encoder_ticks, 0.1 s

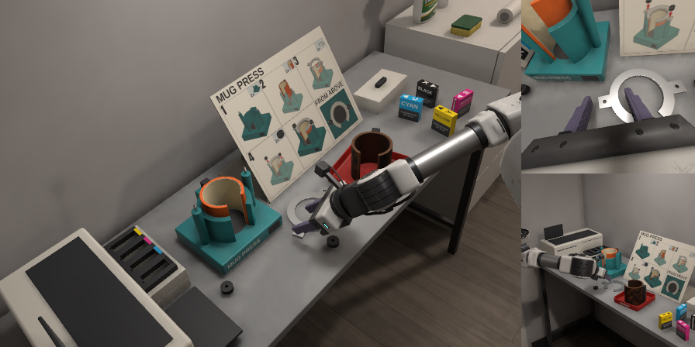R joints 50 94 -114 133 -151 45 72, 691 177 46, 57 45 -69, 63 -77 2, 58. Torso joints 620. Base. Camera 43 439 816, 72 -20 -66, -36 -93 -12
2616,3113,755,3556,324,2560,2867,58,620,0,0,2048

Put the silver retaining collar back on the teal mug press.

2612,3106,751,3551,320,2561,2867,58,620,0,0,2048
